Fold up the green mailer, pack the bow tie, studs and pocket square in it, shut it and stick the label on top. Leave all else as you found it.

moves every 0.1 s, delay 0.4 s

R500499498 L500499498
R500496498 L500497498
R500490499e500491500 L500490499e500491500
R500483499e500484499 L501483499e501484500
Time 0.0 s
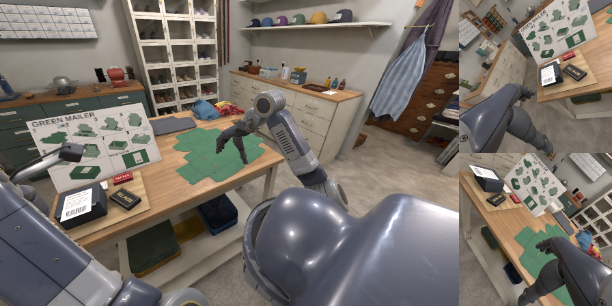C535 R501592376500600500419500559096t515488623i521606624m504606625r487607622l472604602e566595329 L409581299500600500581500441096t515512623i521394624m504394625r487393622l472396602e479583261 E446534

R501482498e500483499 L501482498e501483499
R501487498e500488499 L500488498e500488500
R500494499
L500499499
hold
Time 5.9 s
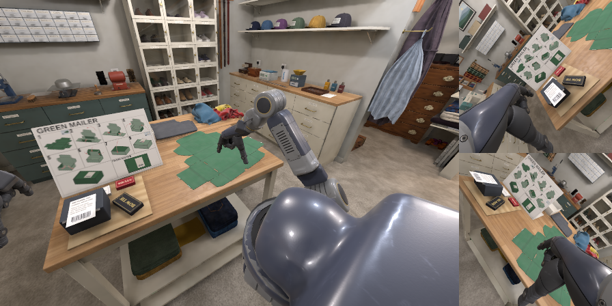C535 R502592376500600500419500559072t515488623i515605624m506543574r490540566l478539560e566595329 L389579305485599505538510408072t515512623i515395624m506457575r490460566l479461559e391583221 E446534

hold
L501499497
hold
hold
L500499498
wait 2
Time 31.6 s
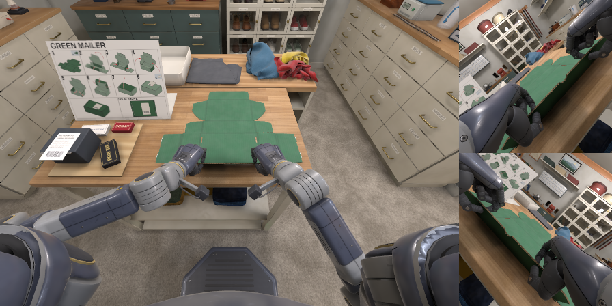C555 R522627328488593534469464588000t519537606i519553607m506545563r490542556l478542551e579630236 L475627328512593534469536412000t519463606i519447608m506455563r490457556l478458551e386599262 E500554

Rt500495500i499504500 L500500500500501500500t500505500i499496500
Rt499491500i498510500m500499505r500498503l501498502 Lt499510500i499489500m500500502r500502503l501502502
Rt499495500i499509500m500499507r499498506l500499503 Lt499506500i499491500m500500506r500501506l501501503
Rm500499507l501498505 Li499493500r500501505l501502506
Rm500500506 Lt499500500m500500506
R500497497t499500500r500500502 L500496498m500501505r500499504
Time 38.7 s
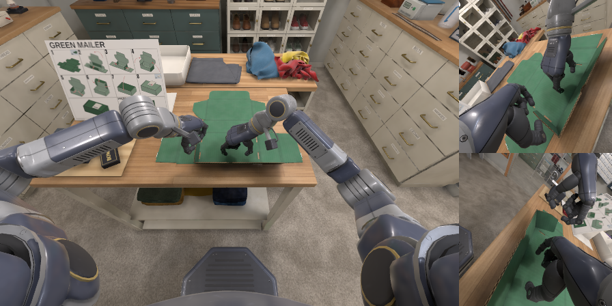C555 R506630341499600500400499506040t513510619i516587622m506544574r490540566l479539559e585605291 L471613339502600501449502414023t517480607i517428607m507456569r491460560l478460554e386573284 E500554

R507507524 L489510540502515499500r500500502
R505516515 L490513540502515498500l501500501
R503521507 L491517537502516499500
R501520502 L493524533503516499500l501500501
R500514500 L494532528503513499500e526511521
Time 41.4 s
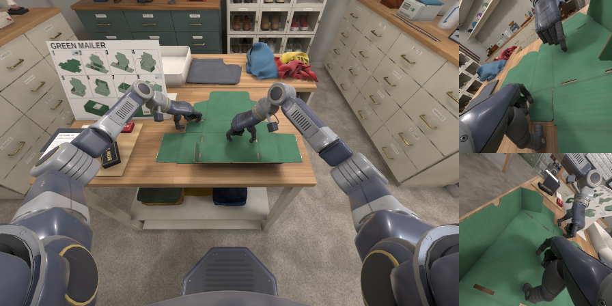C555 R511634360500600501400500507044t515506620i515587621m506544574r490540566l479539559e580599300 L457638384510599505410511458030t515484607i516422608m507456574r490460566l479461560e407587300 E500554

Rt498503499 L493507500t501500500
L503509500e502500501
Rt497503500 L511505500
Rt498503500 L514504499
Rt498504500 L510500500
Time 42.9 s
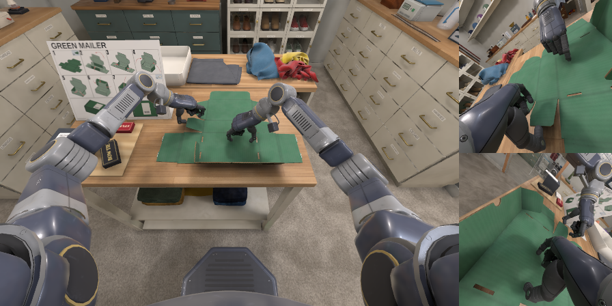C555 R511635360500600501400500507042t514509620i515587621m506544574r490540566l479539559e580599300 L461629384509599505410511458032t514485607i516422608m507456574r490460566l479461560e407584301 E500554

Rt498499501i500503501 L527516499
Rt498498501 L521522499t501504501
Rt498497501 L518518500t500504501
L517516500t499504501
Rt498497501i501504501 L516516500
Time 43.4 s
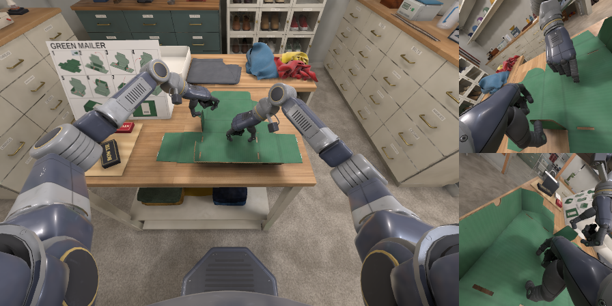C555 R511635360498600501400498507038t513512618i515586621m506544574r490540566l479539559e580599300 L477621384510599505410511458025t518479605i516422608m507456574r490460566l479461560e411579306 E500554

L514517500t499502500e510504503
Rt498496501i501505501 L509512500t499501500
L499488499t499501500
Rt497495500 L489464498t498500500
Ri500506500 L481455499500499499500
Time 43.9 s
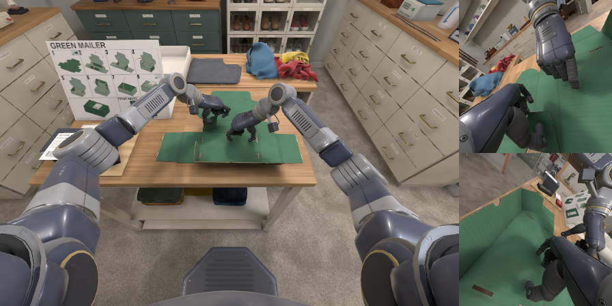C555 R511634360498600501400498507039t513511619i515585621m506544574r490540566l479539559e580599299 L486630383510599504410511458030t518484607i516422608m507456574r490460566l479461560e418584307 E500554

Rt497494500 L476459498500499499500e481481496
Rt499495500i500507500 L468469494500499500500t500499500e476486490
L461481489500499500500e472494484
L456493485500499499500e471504479
Ri500508501 L455501483500499499500e471508475
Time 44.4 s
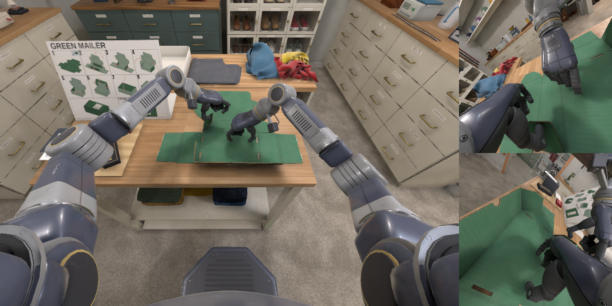C555 R511635360499600501400498507039t513510619i515585621m506544574r490540566l479539559e580599299 L486624383510599505410511458031t516485607i516422608m507456574r490460566l479460560e414580307 E500554

Rt500496501 L455504482e474509474
L456505482e477508474
Rt500496500 L456507482500499499500e479508473
Ri500509500 L458511482
L464521482500499500500
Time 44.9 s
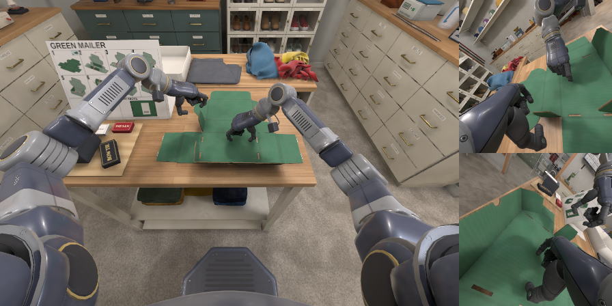C555 R511634360498600501400498507040t512510618i515586621m506544574r490540566l479539559e580599299 L463612376511599506411513456030t516484607i516422608m507456574r490460566l479460560e398577297 E500554

Rt501497500 L471531482
Rt501498500i500509500 L479538484e496521478
L486538486e499519482
Ri500510500 L493523492e500511490
Rt502499500 L499507498e500503498
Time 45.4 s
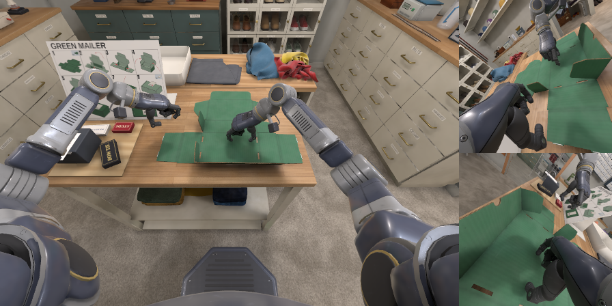C555 R511635360498600501400498507041t512509618i515586621m506544574r490540566l479539559e580599299 L440619366512599507412514454030t516484607i516422608m507456574r490460566l479460560e387584281 E500554

Ri499510501 Le500499501
hold
Rt503499500
L502507502
L504517505500501499500
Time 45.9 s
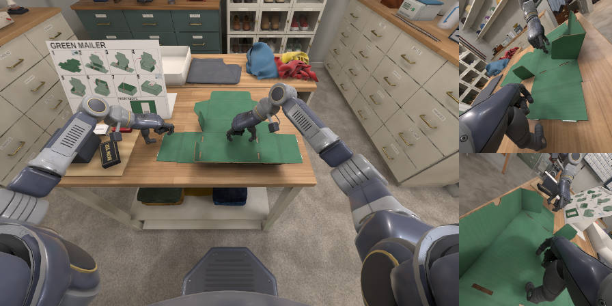C555 R511634360498600501400498507041t512510618i515587621m506544574r490540566l479539559e580599299 L433633360512599507412514454030t516484607i516422608m507456574r490460566l479460560e386592273 E500554

Rt502500500 L508517504500502499500
Rt502499500 L512508501
Ri499507500 L511500500
Ri500506500 L507494500
L499494500t502499499
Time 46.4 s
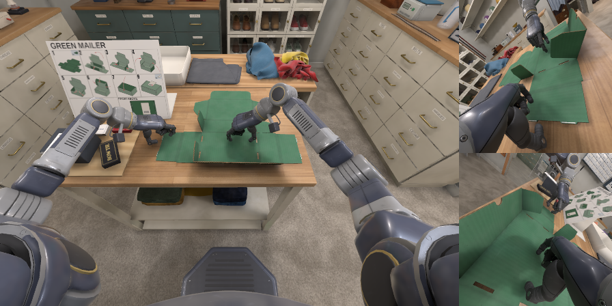C555 R511635360497600501400497506042t514510618i515588621m506544574r490540566l479539559e580599299 L434636362513599507412514455030t516484607i516422608m507456574r490460566l479460560e388593275 E500554

Ri500506500 L490498499
L491505499t502498499e498498498
L500509500t501500500
Ri499504501 L508507500t499500500
L514505499t499501500
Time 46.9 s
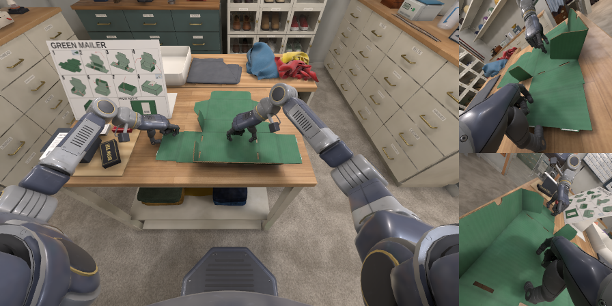C555 R511635360497600501400497506042t515509617i515589621m506544574r490540566l479539559e580599299 L436636362513599506411514456031t515485608i516422608m507456574r490460566l479460560e389594276 E500554

Ri500503501 L513501500
L511497500
L510491500t503498500
L510486499t504496499
L513482499t504495498
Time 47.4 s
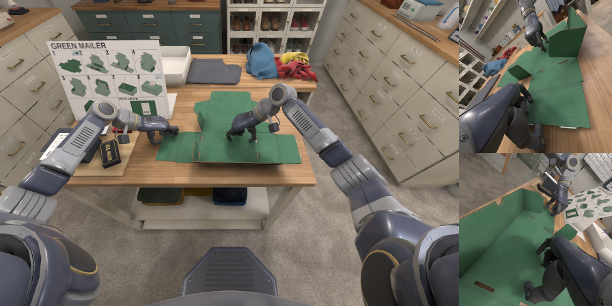C555 R511635360497600501400497506042t515509617i514589621m506544574r490540566l479539559e580600300 L436638362512599507412514455031t514485607i516422608m507456574r490460566l479460560e388594276 E500554

L518479499t505494497
L524479499
L528480499t505494497e500489509
Ri501507501 L532484499
Rt500501501 L536490498t504495498
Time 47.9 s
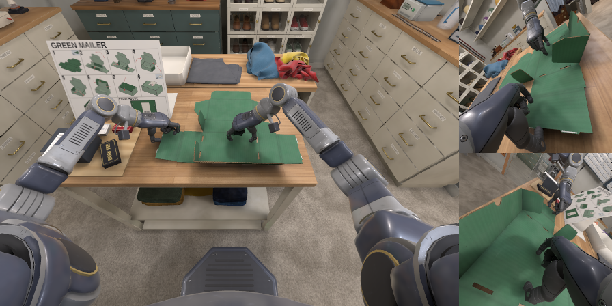C555 R511635360498600501400498507042t516508618i515587621m506544574r490540566l479539559e581599299 L439632362512599507412514456034t513488609i516422608m507456574r490460566l479461560e388592276 E500554

Ri501508501 L536501498t503497498
Rt499500500 L531513499t502500500
Ri501508500 L522520500t501503501
Rt499499500 L513520500t500506502e505508502
Ri501507500 L499503499t499504501
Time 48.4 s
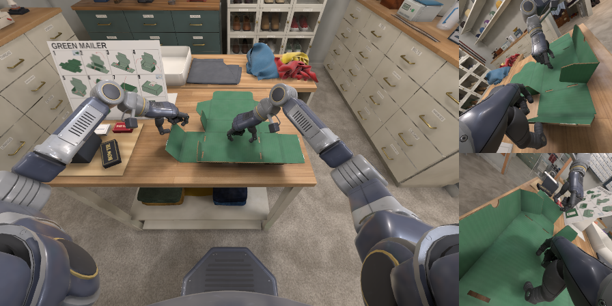C555 R511635360498600501400498507041t516509618i514585621m506544574r490540566l479539559e581600300 L449621362512599507411514456027t516481606i516422608m507456574r490460566l479460560e389586282 E500554

Rt498500500 L484489499t499504501
L482477500t498502501
Ri501504499 L489469500t498502501i500499500
R501497493499505498500t499503495i500496493 L504465497500503501500t497508509i499491512e498478510
R504479488499513498500t500503493i500495493 L518464494499507503500t498512514i499493513e502472517
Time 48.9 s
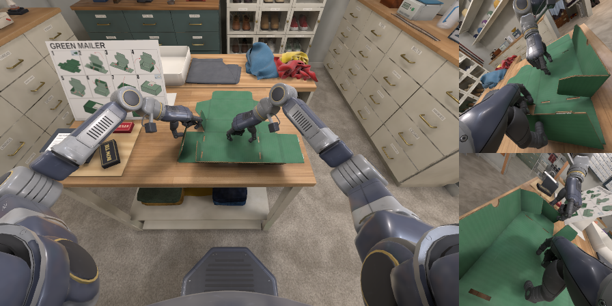C555 R511635360498600501400497507040t516510617i515587621m506544574r490540566l479539559e580599299 L460625362512599506411514456029t518482606i516422608m507456573r490460566l479460560e390588284 E500554

R507463483500517499500t501502493i500493493 L531472488499509504500t499508511
R509460477500518499500t502503494i501495493 L541486481499510503500t500503505i500498503
R509464473500519499500t501505500i501493499e518496490 L545496479499510503500t499499501
R509468471500519500500t500499500i500500499e517497489 L545500480499510503500t500499500
R513475468500518500500t500505498i500496499e517501486 L542507479499510503500
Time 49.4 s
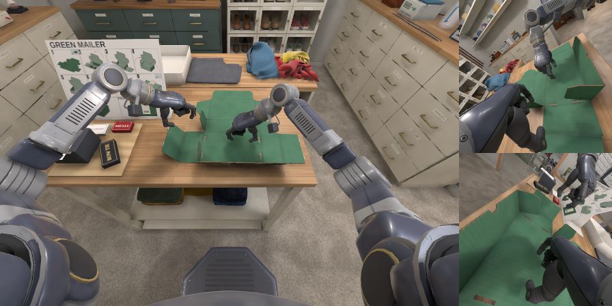C555 R512631357499600500401499517036t514513613i515584615m506544574r490540566l479539559e583600296 L459609360511599505409512460041t515491615i515415618m507456574r490460566l479460560e389578285 E500554

R518482466499518500500t501512495i502489495m500500497r500501498l500500498 L538516476499510503500
R524489466499518500500t502521493i503480492r500500497 L529526475500510503500e512508508
R528495467500518500500t500498499i500501499m500500501r500500501l500499500 L518535477500510503500e509514503
R528500466499518500500t499490501i498510501r500500502l500500501 L510542482499508502500e507520499
R528503466499518500500m500500502r500500502 L505546489499505501500e506522497
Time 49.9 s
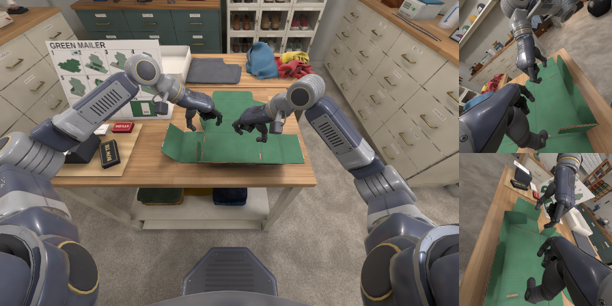C555 R517612343500600501413500550031t516515609i516578610m506544574r490540566l479539559e593599290 L481607349505600501403505478044t515493620i515413621m507456574r490460566l479460560e397575296 E500554

R526507465499518499500m500500501l500500501 L502543495500503501500e505521495
R523512464499518499500i500502500 L501537497e505519495
R519517463499518500500t500499500 L500523498e502512496
R516520463499518500500 L499513499
R510514476499513499500
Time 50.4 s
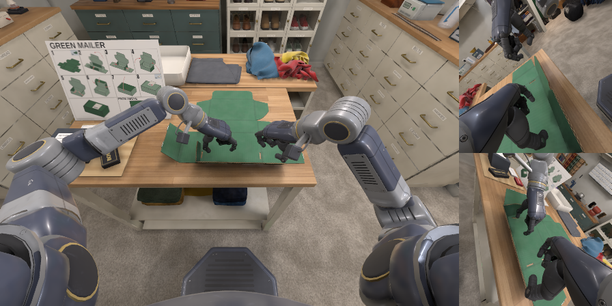C555 R532609324499600501436499577027t516518607i516576607m506544574r490540566l479539559e601606273 L491627339500600500400500494044t515493620i515413621m507456574r490460566l479460560e401583297 E500554

hold
R501502501
R500501501
R500501500 Li500500501
R504512504500500500500
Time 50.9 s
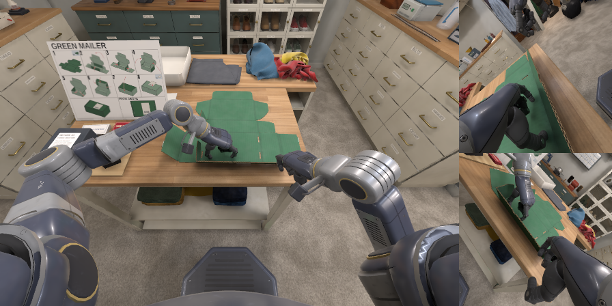C555 R541617308499600501463499593030t516516607i516578607m506544574r490540566l478539560e597619250 L492634340499600501400499495045t514494620i515413620m507456574r490460566l479461560e403587298 E500554

R509529509e488510460
R510526523e492506480
R508511541e503498521
R500502549e509491543
R492500549e508488548 Lt501498501i501500502
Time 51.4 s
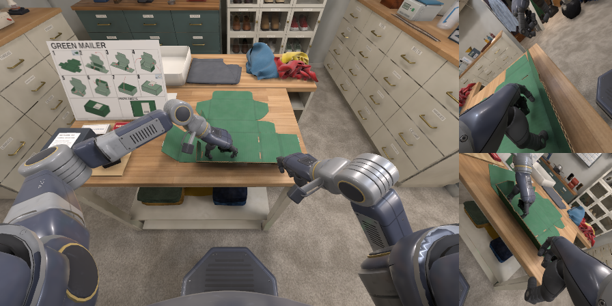C555 R543620307500600500465500594030t516516607i516578607m506544574r490540566l479539560e596620246 L492634340499600501400500495045t515494620i515413620m507456574r490460566l479461560e403586298 E500554

R481500537e502490543
R472499522e496493535 L498513499
R470499508e492497526 Li500499501
R471500498t501501499i500499500e490501518 Lt499498500
R475500493t501510499i501490500e491502512 Li500499500
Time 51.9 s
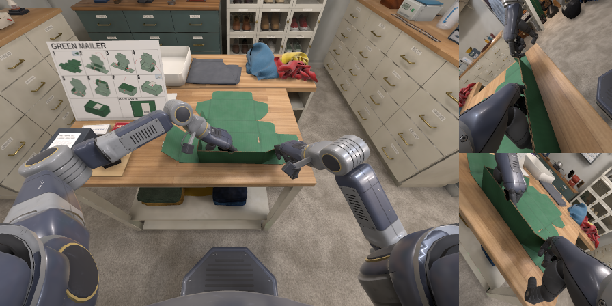C555 R544627327500600499464501593029t516516607i516577607m506544574r490540566l479539560e597618256 L492634340500600501400500495045t515494620i515413621m507456574r490460566l479461560e403587298 E500554

R480500492t502512499i502488500e493501509 Lt498498500
R484500494t501511500i501488500e494501508
R486500496t501503501i501497500e495501508
R489500498t500503498i501494496m500500498r500500498l500500498e496500507 Lt498498499
R491500499t501510495i503488493m500500497r500500497l501500497e497499506 Lt497498499
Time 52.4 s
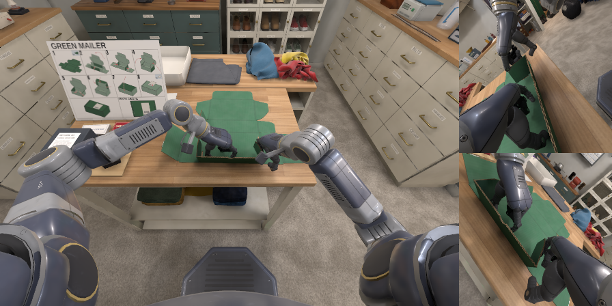C555 R530627332500600500465500594028t516517607i516577607m506544574r490540566l479539560e593617269 L492634340500600501400500495044t515494621i515413622m507456574r490460566l479461560e403587297 E500554

R493500500t501513494i503487492
R495500500t501509497i502491498m500500497r500500497l501501497 Lt498498499
R495500499t501508498i500494501m500500497r500500497 Lt497497499i500501500
R494500499t501510496i500492500m500500497l501501498
R493501499t501513494i501492498m500500497r500500497l500500498 Lt498495500
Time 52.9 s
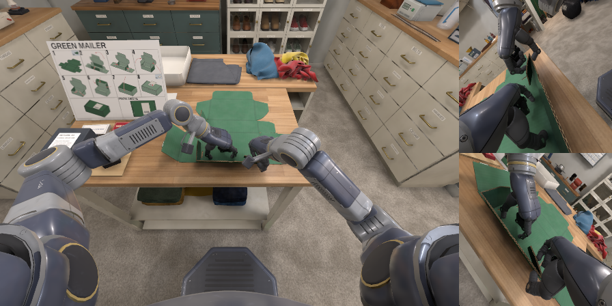C555 R523627329500600500465500594012t517527606i518564606m506544573r490540565l478539559e590617273 L492634340500600501400500495044t515493620i515412621m507456574r490460566l479461560e403587297 E500554

R493502500t500512493m500500497l500500498 Li500500501
R492502500t500509493i501494498m500500497r500501497l500500498 Lt498494500
R492502500t499507495i500496500m500500497l500501498 Lt498494499
Rt499504496i499499501m500500497r500501498 Lt498493499
Rt499502499i500500502
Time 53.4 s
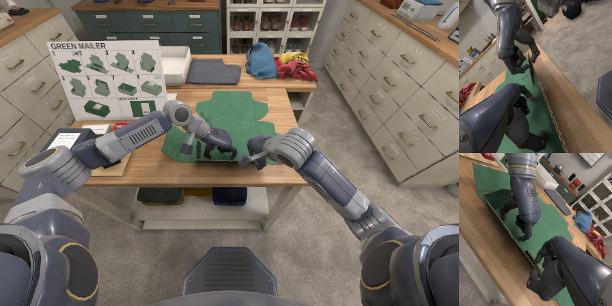C555 R521626329500600500465500594004t519532607i519557605m506544569r490540561l479540555e589617275 L491635340500600501400500495045t514494619i515413620m507456574r490460566l479461560e402587297 E500554

R495495499t500501499i500499500m500501500
R498484500t500499500m500500502r500500501l500499501 Li501500502
R501476500t501498500i501499498 Li501500502
R504474500t500496501i500501498 Lt499501501
R517478505501495501500t500493501i499507500m500500502r500500502l500500502 L499502499
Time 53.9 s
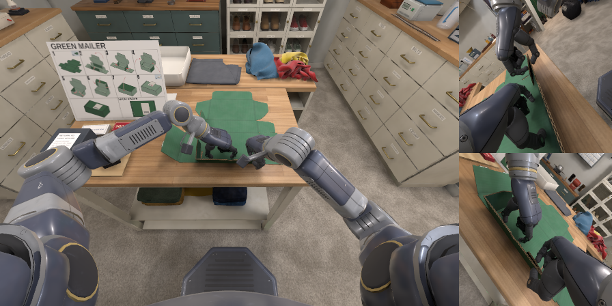C555 R519626330500600501465499594004t518532607i518559606m507544564r490541557l479541552e588616276 L491635340500600501400500495040t513490619i515413620m507456574r490460566l479461560e402587297 E500554

R534484512502488502500t498488500i497516501m500499505r500500503l501499504 L499489500t498502501
R544489517502484502500t497489500i498516502m500500506r500500504e527496476 L505481506t501503500
R545493519503483502500t497491501m500500506r500500502l500499504e523495477 L512479513t503504500i500500499
R543499522503483502500t498496500i499506501r500500502l500500503 L516488519t503504501
R540505525502484502500t499498499m500500503r500500502l500500502 L518497523i499500499
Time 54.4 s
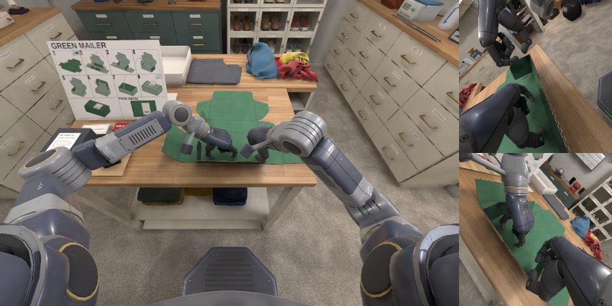C555 R522615330500600501462499592009t519528608i518561605m506544566r490541558l478540553e590611282 L492634339501600500400501495039t512488619i515412622m507456574r490460566l479461560e403587296 E500554

R539508526502484502500l500500502 L515508520e521498513
R539510526503483502500t501500499r500500502 L510518513e515505506
R536515524504483502500r500500502 L505522506e509509501
R532522522504483502500 L501520501
R525533518502486502500 L499513499t499500500
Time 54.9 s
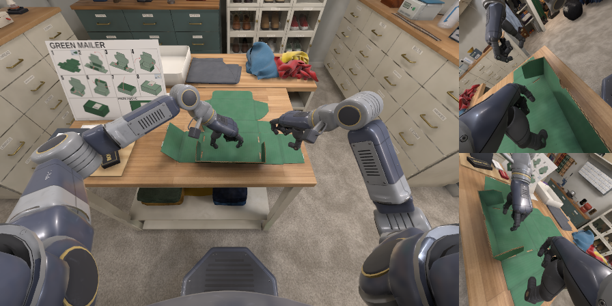C555 R545613342495600504435494576029t515516608i516577607m506544573r490541563l478539559e600609270 L498627347500600500400500495044t515493620i515413621m507456574r490460566l479461560e410582304 E500554

R517543515501491501500
R509534510501495500500 Li501500500
R503515504
L498513499
hold
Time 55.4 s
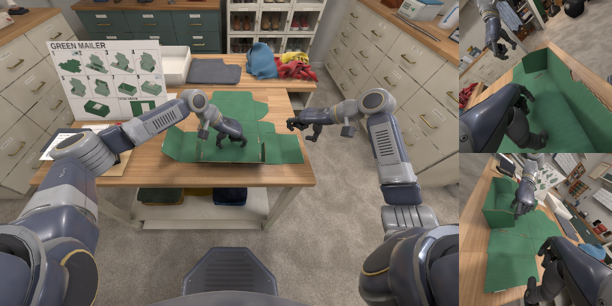C555 R564624356488599506416487553029t516516607i516578608m506544574r491541565l478539560e602607272 L501634352500600501400500495045t515494620i514413621m507456574r490460566l479461560e415585306 E500554

hold
hold
R499500501 Lt499499500
R499500503 Li500500501
hold
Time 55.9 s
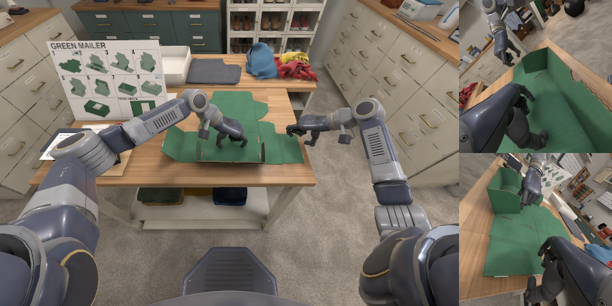C555 R567633358488599507414486549029t516516607i516578608m506544574r491541565l478539560e600609273 L501634352499600501400499495045t515494620i515413620m507456574r490460566l479461560e415584306 E500554

hold
R500502500 Lt498499500
R498510501
R496518502
R491514501
R488505501e499501500
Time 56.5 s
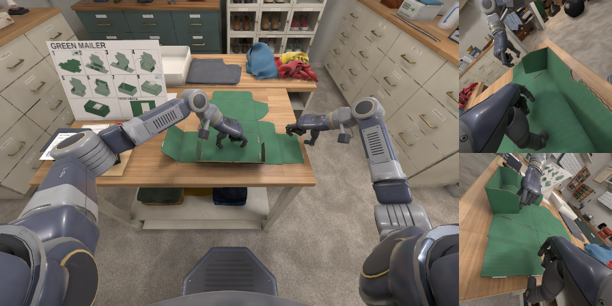C555 R566633359488599507414486549029t516516607i516578608m506544574r491541565l478539560e600608273 L501634352499600501400499495045t516494620i515413621m507456574r490460566l479461560e415584306 E500554

R490497500 Li500500501
R495492500
R503494500 Lt498498500
R510500500 Lt498497499
R507506500 Li501499501
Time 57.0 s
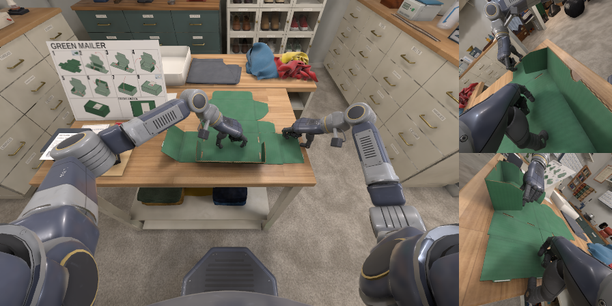C555 R564638359488599507414486549030t515515607i516578608m506544574r491541565l478539560e598610273 L501634352500600501400500495045t515494620i515413621m507456574r490460566l479461560e415585306 E500554

R498509500 Lt498497500
R490506501
R486502500 Lt498496500i500500501
R489499500
R491494500 Lt497496499
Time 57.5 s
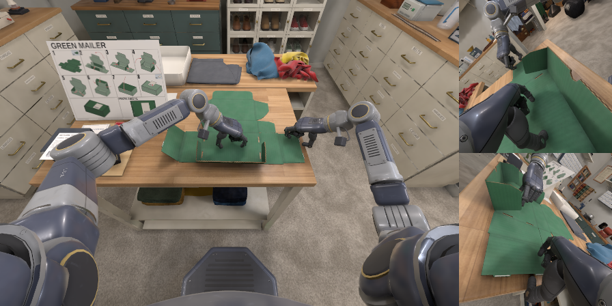C555 R566637359488599507414486549029t516516607i516578608m506544574r491541565l478539560e599609273 L501634352500600501400500495045t515494619i515412621m507456574r490460566l479461560e415585306 E500554

R491488500 Lt497496499
R490484500
R486482500t503503499
R481480500t504504498 Lt499497500i500497501
R475480501e501493509
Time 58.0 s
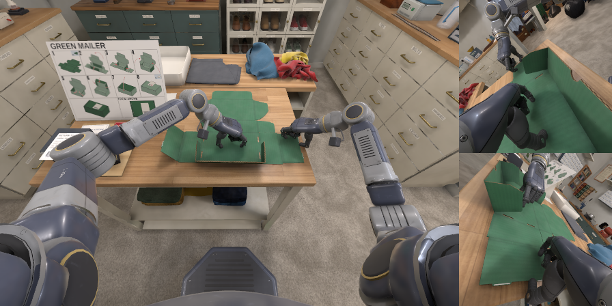C555 R562637359488599507414487549032t514514608i516578608m506544574r491541565l478539560e598610273 L501634352501600500400501495043t515492619i515414621m507456574r490460566l479461560e414585306 E500554

R470483501t505505498
R465487501t506505498 Lt499498500i500497501
R463494501t506504498
R470500501
R474508500r499499501 Lt498501501i500498501
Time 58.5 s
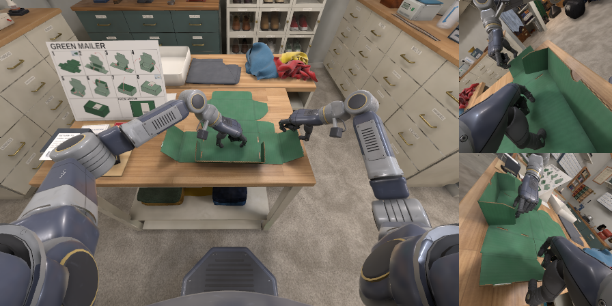C555 R558626360489599507414487549032t513514607i516578608m506544574r491541565l478539560e599606277 L501634353501600501400501495040t513490619i515414621m507456574r490460566l479461560e414585306 E500554

R481513500t502502498
R486510501t502503498
R491490503500500501500 Lt498501500
R498471507500500500500m500499498l501500500e505481515 Lt498502500
R504471519500499499500m500500499
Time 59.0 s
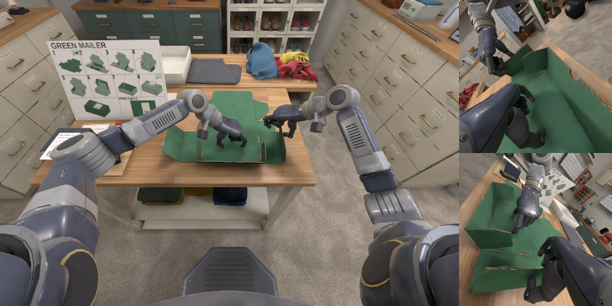C555 R543623360489599507413487548031t516516607i516578608m506545576r490541566l478539560e596606281 L501634352501600501400501495040t513489619i515413621m507456574r490460566l479461560e415585306 E500554

R507481532499499499500t499499500 Li500497500
R508493539499499500500t498497501m500500501 Lt499502501
R508504539500498500500 Lt499502501
R508518532500498499500 Lt499503501
R507531523
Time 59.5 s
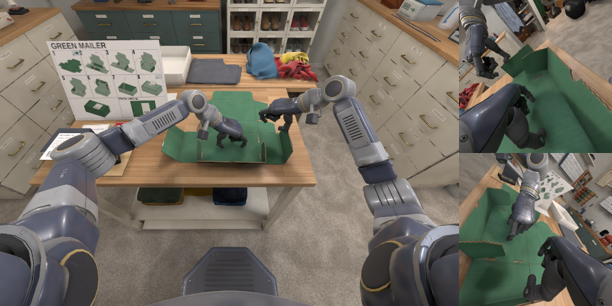C555 R540617364489599507413487547027t518519606i516578608m506544574r490540566l479539560e596601287 L501635352502600501400502495040t513490619i515413621m507456574r490460566l479461560e415585306 E500554

R505539511500499499500
R503539502e496511496
R501524499 Li501496501
R501508500
hold
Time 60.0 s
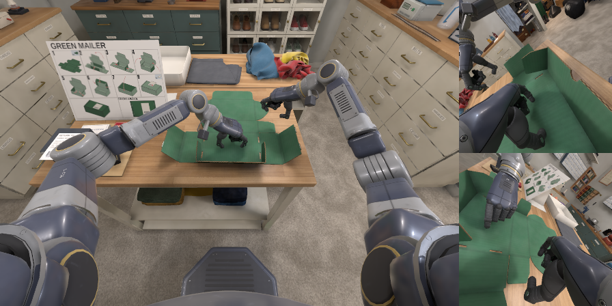C555 R544622382490599504411489545029t516516607i516578608m506544575r490540566l479539560e589593299 L501635352501600501400501495041t513490619i515413621m507456574r490460566l479461560e415585305 E500554

R500500500 Li500495501
hold
Lt499504501
hold
hold
Li500494500
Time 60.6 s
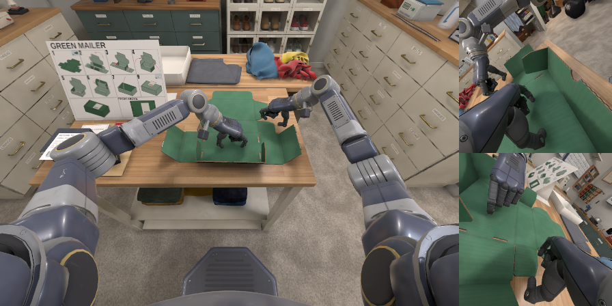C555 R545633382490599505411489544029t516516607i516578608m506544575r490540566l479539560e587596297 L501634352501600501400501495041t514490619i515414621m507456574r490460566l479461560e415585305 E500554

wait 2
R499511499
R498520499 Li500494501
R493515500
R488504501
R490497500 Lt498505500i500493501
R494492500
R503494500
R510500499t502503499 Li500491500
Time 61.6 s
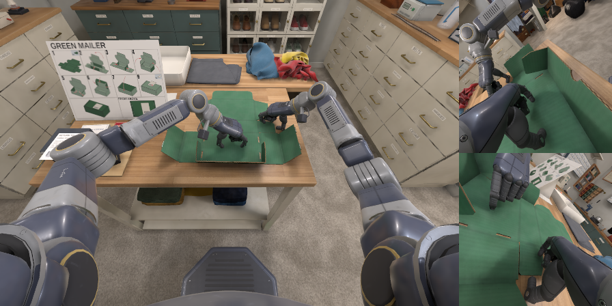C555 R544638382490599505411489544029t516516607i516578608m506544575r490540566l479539560e586598297 L501634352501600501400501495041t514490619i515413621m507456574r490460566l479461560e415585306 E500554

R507507499 Lt499503500
R498509500t500501500 Li500492500
R490506501t499500500
R487503500
R489499500 Lt500503501
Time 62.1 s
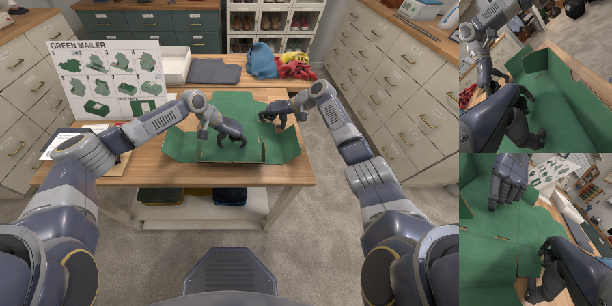C555 R544636382491599505411490544030t516516607i516578608m506544575r490540566l479539560e587598297 L501634352502600500400502495041t513490618i515413621m507456574r490460566l479461560e415585305 E500554

R491495500
R492489500t503502499 Li500491501
R491484500t504503498e503493503
R488480500t504504498 Lt500502500i500490501
R484479500t505505497 Lt500501500
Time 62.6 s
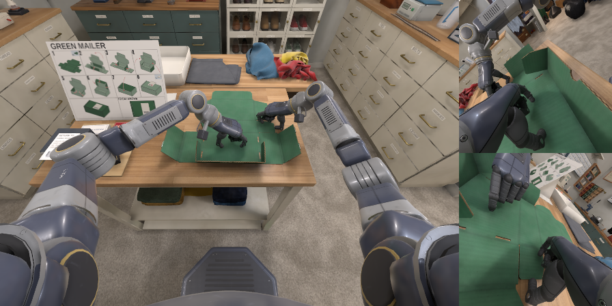C555 R542638382491600505411490544032t514514608i516578608m506544575r490540566l479539560e585598297 L501635352502600501400502495041t513491618i515414621m507456574r490460566l479461560e414585306 E500554

R477479500
R471481499t505504498
R466486499t505504498 Lt499500500
R465495500 Li500489500
R468506500t503499500 Lt500500501
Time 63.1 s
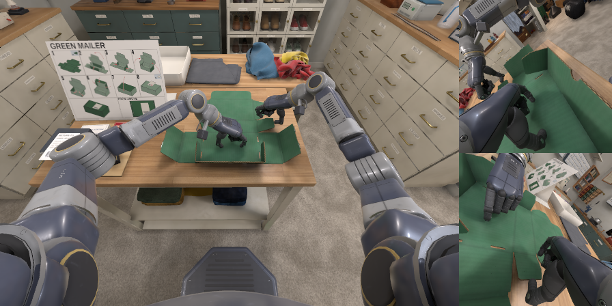C555 R539629383491599505411490544031t514514608i516578608m506544575r490540566l479539560e586595299 L501634352502600501400502495042t514492618i515414621m507456574r490460566l479461560e414585305 E500554

R474515500 Lt500500501
R479519500t501496501
R482517500t500497500e492505500
R483516500t499497500e493503501 Li499492501
R485516501t498497500 Lt500502501i499493501
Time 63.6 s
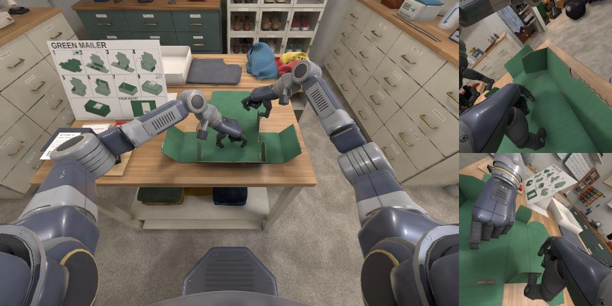C555 R524621383491600504411490544025t518521605i516578608m506544575r490540566l479539560e581592304 L501634352502600500400502495041t514489617i515412621m507456574r490460566l479461560e415586305 E500554

R487517501
R492516501t499504500i501496500 Lt500502500i499494500
R504507501500497499500t500512499i501488500
R516496502499494497500 Li499495500
R522490503499493497500t500506500i500498500
